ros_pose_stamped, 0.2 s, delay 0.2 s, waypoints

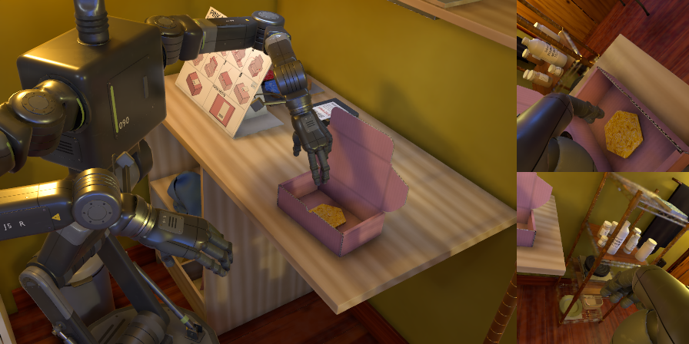R 374 -280 1129, 8 24 -97, 91 38 17, 80, tips 15 -1 124, 21 94 126, 4 95 126, -13 95 122, -28 96 107. L 421 205 1032, 4 17 -98, -77 64 8, 96, tips 15 12 123, 23 -103 125, 6 -106 125, -10 -40 66, -21 -39 60. Base. Camera 710 -866 1797, -30 76 -58, 92 39 4
right_pose: {position: {x: 0.3737, y: -0.2803, z: 1.1295}, orientation: {x: -0.543, y: -0.829, z: -0.126, w: 0.033}}
right_gripper: {position: 0.0801}
right_thumb: {thumb_x: 0.0152, thumb_y: -0.0007, thumb_z: 0.1243}
right_index: {index_x: 0.0209, index_y: 0.0939, index_z: 0.1258}
right_middle: {middle_x: 0.0036, middle_y: 0.0949, middle_z: 0.1257}
right_ring: {ring_x: -0.0129, ring_y: 0.0949, ring_z: 0.1219}
right_little: {little_x: -0.0281, little_y: 0.0958, little_z: 0.1067}
left_pose: {position: {x: 0.4206, y: 0.2052, z: 1.0318}, orientation: {x: -0.421, y: 0.903, z: 0.068, w: 0.055}}
left_gripper: {position: 0.0960}
left_thumb: {thumb_x: 0.0147, thumb_y: 0.0121, thumb_z: 0.1230}
left_index: {index_x: 0.0231, index_y: -0.1033, index_z: 0.1251}
left_middle: {middle_x: 0.0060, middle_y: -0.1065, middle_z: 0.1252}
left_ring: {ring_x: -0.0097, ring_y: -0.0404, ring_z: 0.0658}
left_little: {little_x: -0.0214, little_y: -0.0393, little_z: 0.0596}
base: {forward: 0.0000, left: 0.0000, turn_left: 0.000}

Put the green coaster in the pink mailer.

right_pose: {position: {x: 0.3737, y: -0.2803, z: 1.1297}, orientation: {x: -0.543, y: -0.829, z: -0.126, w: 0.033}}
right_gripper: {position: 0.0799}
right_thumb: {thumb_x: 0.0150, thumb_y: -0.0002, thumb_z: 0.1243}
right_index: {index_x: 0.0210, index_y: 0.0942, index_z: 0.1249}
right_middle: {middle_x: 0.0036, middle_y: 0.0947, middle_z: 0.1257}
right_ring: {ring_x: -0.0129, ring_y: 0.0956, ring_z: 0.1219}
right_little: {little_x: -0.0280, little_y: 0.0964, little_z: 0.1063}
left_pose: {position: {x: 0.3209, y: 0.2607, z: 1.0518}, orientation: {x: -0.301, y: 0.950, z: 0.087, w: -0.009}}
left_thumb: {thumb_x: 0.0148, thumb_y: 0.0118, thumb_z: 0.1236}
left_index: {index_x: 0.0232, index_y: -0.1055, index_z: 0.1243}
left_middle: {middle_x: 0.0060, middle_y: -0.1060, middle_z: 0.1261}
left_ring: {ring_x: -0.0098, ring_y: -0.0397, ring_z: 0.0647}
left_little: {little_x: -0.0210, little_y: -0.0390, little_z: 0.0596}
base: {forward: 0.0001, left: 0.0004, turn_left: 0.000}
